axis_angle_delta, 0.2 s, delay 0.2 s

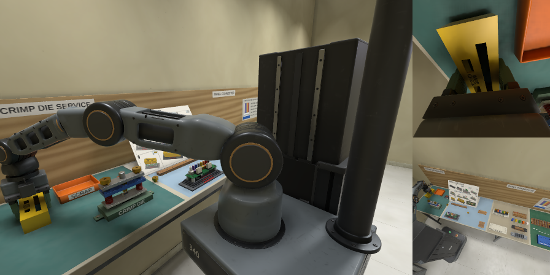R 456 -501 30, 0 -1 -100, -100 -9 0, 58. Base. Camera 362 225 366, -61 -75 -26, -77 64 -3

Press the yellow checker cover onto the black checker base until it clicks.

position: -0.9 0.1 2.2; rotation: 0.00 0.01 1.00 3.0; gripper: 4.8
base: 0.0 0.0 0.0
